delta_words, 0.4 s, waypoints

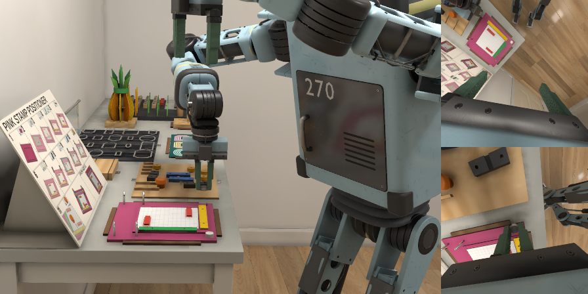R -26 451 1358, 0 100 0, 100 0 6, 17. L -45 97 1071, 0 100 0, 55 0 -84, 110. Base. Camera 1325, 1 25 97, 100 -4 0

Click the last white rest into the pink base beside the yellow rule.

R right 9 down 14 near 24 tipaway 0 close 17 L right 0 B500500500
